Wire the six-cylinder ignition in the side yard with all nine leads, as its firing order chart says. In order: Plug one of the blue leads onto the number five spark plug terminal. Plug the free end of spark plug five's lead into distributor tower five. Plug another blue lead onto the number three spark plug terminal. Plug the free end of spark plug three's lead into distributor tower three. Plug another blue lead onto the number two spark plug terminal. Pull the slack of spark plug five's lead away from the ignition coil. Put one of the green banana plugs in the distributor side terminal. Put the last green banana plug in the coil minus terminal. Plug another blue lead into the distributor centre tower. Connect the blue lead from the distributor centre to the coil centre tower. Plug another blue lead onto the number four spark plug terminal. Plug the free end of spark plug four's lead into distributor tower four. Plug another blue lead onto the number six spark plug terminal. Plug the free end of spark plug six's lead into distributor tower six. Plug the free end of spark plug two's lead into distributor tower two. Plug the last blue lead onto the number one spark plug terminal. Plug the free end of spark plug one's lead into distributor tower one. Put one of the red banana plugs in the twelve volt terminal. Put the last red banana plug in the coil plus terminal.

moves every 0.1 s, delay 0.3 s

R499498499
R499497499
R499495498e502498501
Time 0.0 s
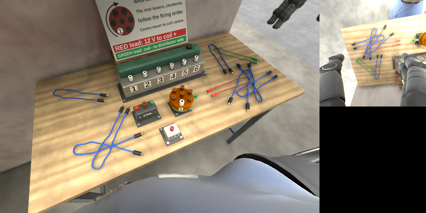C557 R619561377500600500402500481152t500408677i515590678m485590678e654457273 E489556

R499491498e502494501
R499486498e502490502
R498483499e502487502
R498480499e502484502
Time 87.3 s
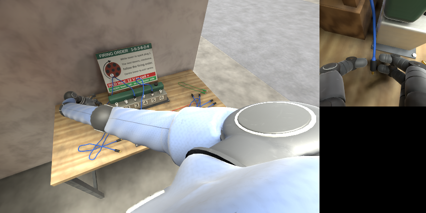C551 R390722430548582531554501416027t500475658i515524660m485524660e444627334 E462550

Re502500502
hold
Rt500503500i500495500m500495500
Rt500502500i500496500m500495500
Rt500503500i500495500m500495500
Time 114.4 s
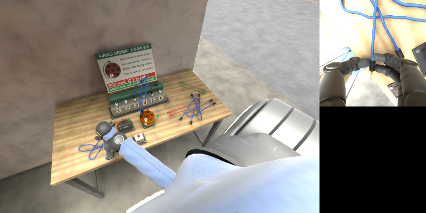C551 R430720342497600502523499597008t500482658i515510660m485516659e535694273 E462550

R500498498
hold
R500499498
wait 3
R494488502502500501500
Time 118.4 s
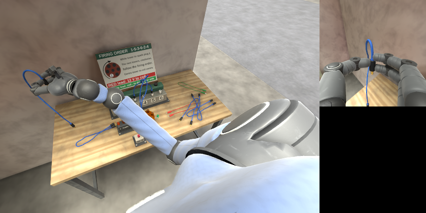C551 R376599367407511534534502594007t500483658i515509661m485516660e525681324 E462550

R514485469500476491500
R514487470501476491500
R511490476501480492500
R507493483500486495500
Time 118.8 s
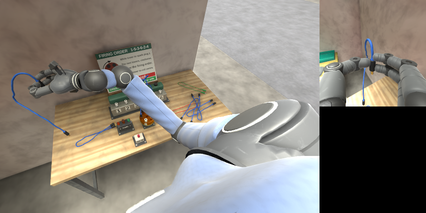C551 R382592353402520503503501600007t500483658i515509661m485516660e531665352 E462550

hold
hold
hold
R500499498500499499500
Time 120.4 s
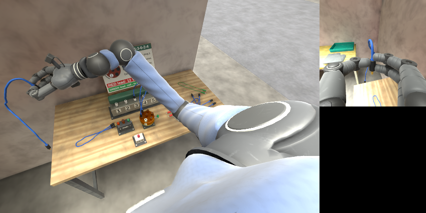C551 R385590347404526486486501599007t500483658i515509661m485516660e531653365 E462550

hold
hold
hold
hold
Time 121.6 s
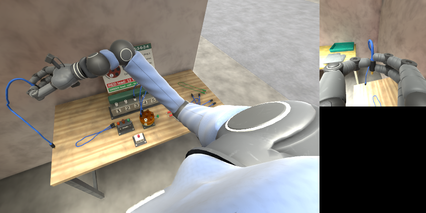C551 R385590347404526486486501599007t500483658i515509661m485516660e531653365 E462550

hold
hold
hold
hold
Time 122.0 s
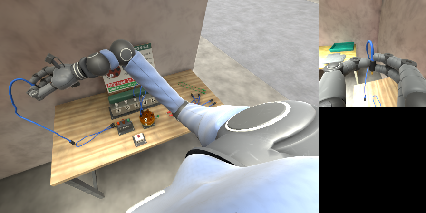C551 R385590347404526486486501599006t500483658i515509661m485516660e531653365 E462550

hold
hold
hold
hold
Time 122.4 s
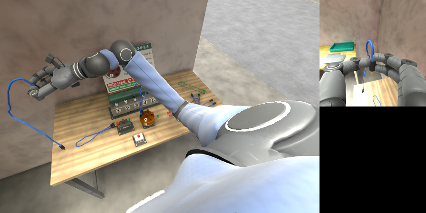C551 R385590347404526486486501599006t500483658i515509661m485516660e531653365 E462550

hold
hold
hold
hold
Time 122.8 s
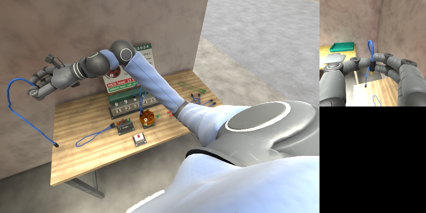C551 R385590347404526486486501599006t500483658i515509661m485516660e531653365 E462550

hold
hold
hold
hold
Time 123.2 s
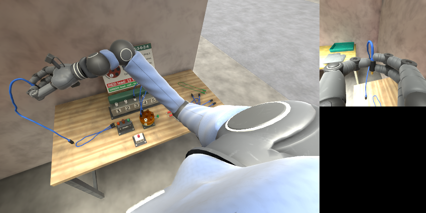C551 R385590347404526486486501599006t500483658i515509661m485516660e531653365 E462550

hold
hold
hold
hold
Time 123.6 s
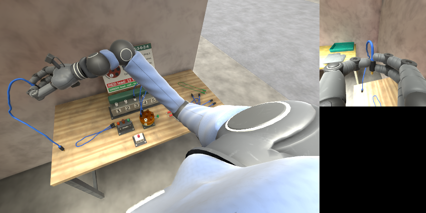C551 R385590347404526486486501599006t500483658i515509661m485516660e531653365 E462550

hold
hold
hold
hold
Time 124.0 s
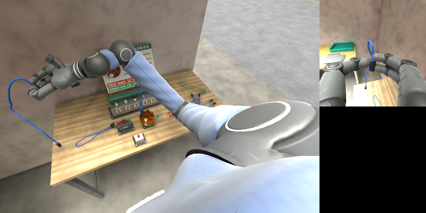C551 R385590347404526486486501599006t500483658i515509661m485516660e531653365 E462550

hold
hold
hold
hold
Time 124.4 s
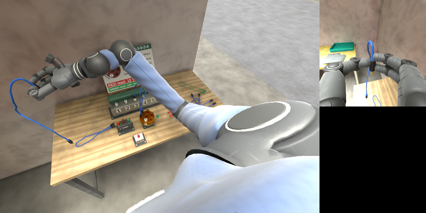C551 R385590347404526486486501599006t500483658i515509661m485516660e531653365 E462550

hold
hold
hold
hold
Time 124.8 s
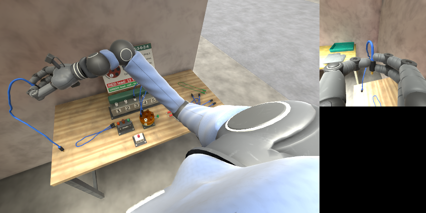C551 R385590347404526486486501599006t500484658i515509661m485516660e531653365 E462550

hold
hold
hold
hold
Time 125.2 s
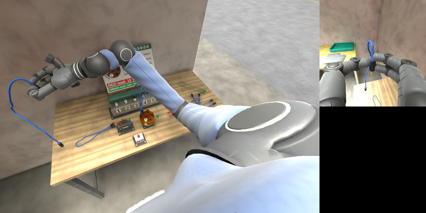C551 R385590347404526486486501599006t500484658i515509661m485516660e531653365 E462550

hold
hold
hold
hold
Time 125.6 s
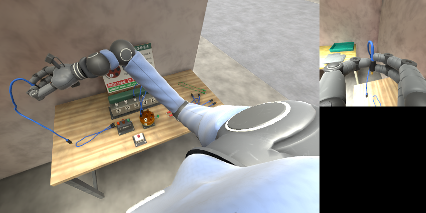C551 R385590347404526486486501599006t500484658i515509661m485516660e531653365 E462550

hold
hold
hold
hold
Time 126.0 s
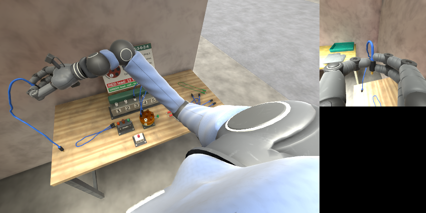C551 R385590347404526486486501599006t500484658i515509661m485516660e531653365 E462550

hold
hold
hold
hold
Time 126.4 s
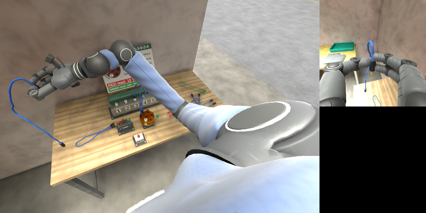C551 R385590347404526486486501599006t500484658i515509661m485516660e531653365 E462550

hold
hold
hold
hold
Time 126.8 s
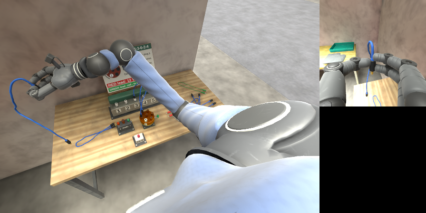C551 R385590347404526486486501599006t500484658i515509661m485516660e531653365 E462550

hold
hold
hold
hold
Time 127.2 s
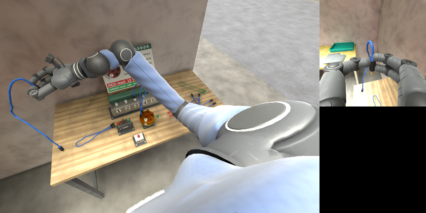C551 R385590347404526486486501599006t500484658i515509661m485516660e531653365 E462550

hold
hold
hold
R499507504494502501500t500511494i500490494m500490495
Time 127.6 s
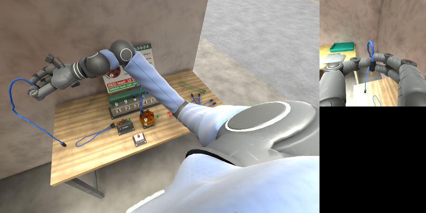C551 R385590347404526486486501599006t500484658i515509661m485516660e531653365 E462550

R498516510487504503500t500516491i500486491m500486493
R494524518483506505500i500485491m500485493
R489528525483509507500t500516491
R485529532487512510500i500485491
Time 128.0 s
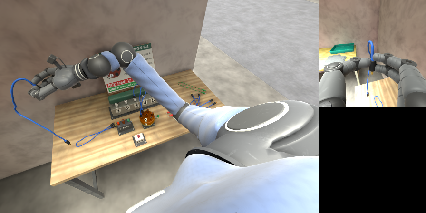C551 R384594349404523487489511599005t500484658i515508660m485516660e534658360 E462550

R483527535492515511500t500516490m500485492
R484527537498516509500
R489526539503517505500
R497527539509519498500
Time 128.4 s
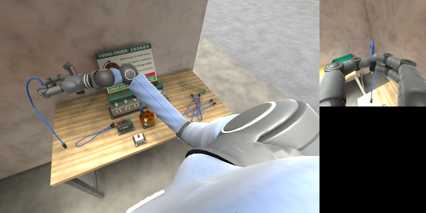C551 R377607366400507501504530595004t500485658i515507660m485516660e536676337 E462550

R505526537514520491500
R511523534518520485500
R514519529520519482500
R516516522517516482500
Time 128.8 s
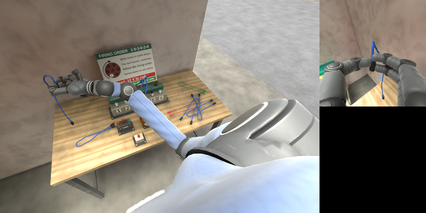C551 R377618383404509525526517595004t500485657i515507660m485516660e536683323 E462550

R517514517514515484500
R517514515512514486500
R519516513510514489500e496508478
R522517512508515491500e485513462
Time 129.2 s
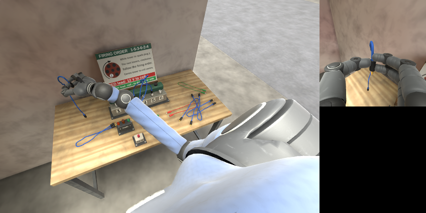C551 R384627395417522551549484586004t500485657i515507660m485516660e537684319 E462550

R525519510506516493500e477514451
R531523509505518496500e481512451
R538526510504520500500e492510457
R542528509503520504500
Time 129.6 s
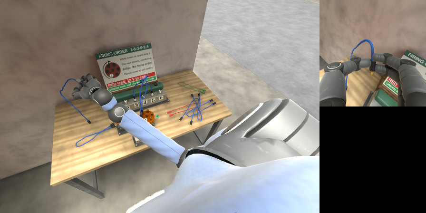C551 R394635402433526569562467572004t500485657i515507660m485516660e533689305 E462550

R542528506501519508500e504508454
R542527503501517512500e506507450
R541526502501516514500
R541527501502514516500
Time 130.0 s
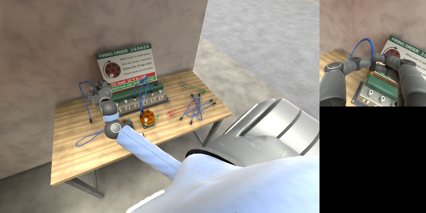C551 R415649407455519587582472549004t500485657i515507660m485516660e534693286 E462550

R540528502503513516500
R538531502503512516500
R532533504503509514500
R517536511503506509500e512499497
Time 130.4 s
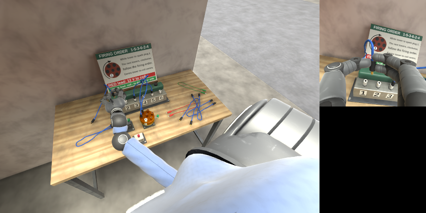C550 R431660409468510594594489533004t500485657i515507660m485516660e542694270 E462550

R503536520502503504500
R494528532
R491520537
R492515531
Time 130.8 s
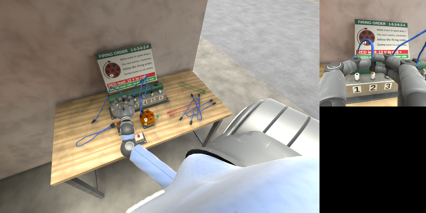C550 R440676415476502597597503524004t500485657i515507660m485516660e547694267 E462550

R494511520
R497504508
hold
R500498498
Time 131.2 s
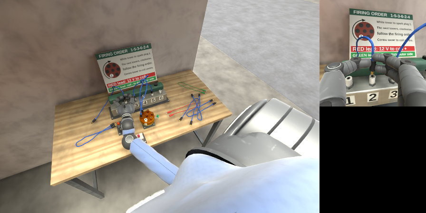C551 R437685429476501597597502524004t500485657i515507660m485516660e542694276 E462550

hold
hold
R499501498501500498500
R499502498501500496500e503500505
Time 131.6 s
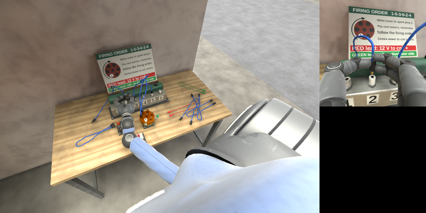C551 R437685429476502597597502524004t500485657i515507660m485516660e542694277 E462550

R499503498501500497500e503500505
R500503498
R500504498
R500503499
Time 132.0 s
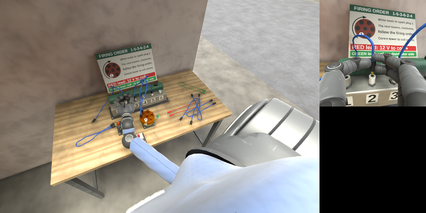C551 R436687429476502597597498524004t500485657i515507660m485516660e543694278 E462550

R500501500
R500501500
R500502500
R500503500
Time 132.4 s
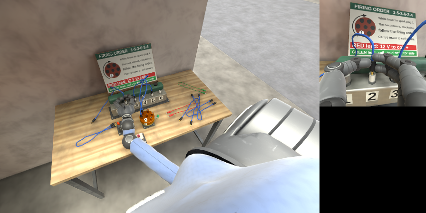C551 R436688429476501597597498524004t500485657i515507660m485516660e543694278 E462550

R500504500
R500505499
hold
hold
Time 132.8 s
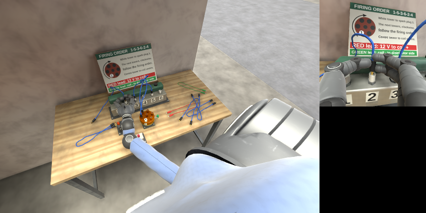C550 R436688430476501597597498524004t500485656i515507660m485516660e542694278 E462550

R500503500
R501501500
R501501498
R501501497
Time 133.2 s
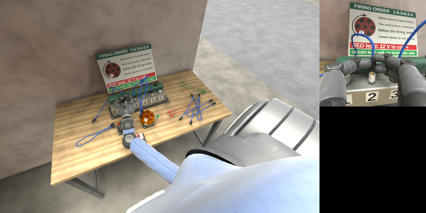C550 R436688430476502597597498524004t500485656i515507661m485516660e542694278 E462550

R500500496
R499500496
R498500497
R498500499
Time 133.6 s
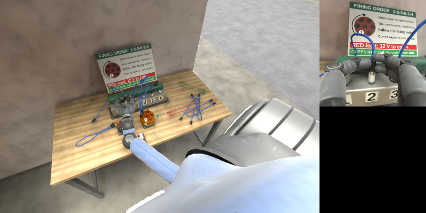C551 R436688429476502597597498524004t500485656i515507660m485516661e543694277 E462550

R499500500
R501500500
R501501498
R500502497
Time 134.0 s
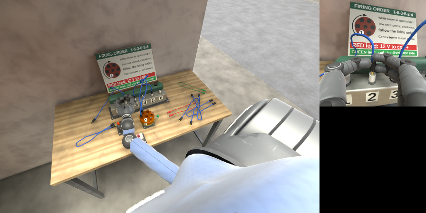C551 R436688430476501597597498524004t500486656i515507660m485516661e542694278 E462550

R499502497
R499503497
hold
hold
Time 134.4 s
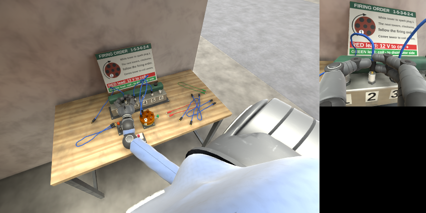C551 R436689430476501597597498524004t500486656i515507660m485516661e542694278 E462550

hold
R499504498t500516491i500485490m500483490
R499507499
R499507499
R499509499
